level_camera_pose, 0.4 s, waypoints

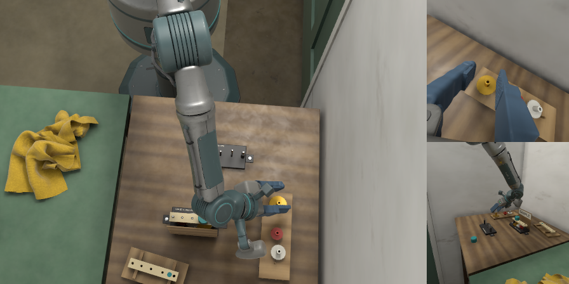R 179 1250 256, 73 67 13, 19 -1 -98, 43. Base. Camera 1315, 0 94 33, 100 0 0
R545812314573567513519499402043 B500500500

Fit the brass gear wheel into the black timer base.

R546819317573567514519499402020
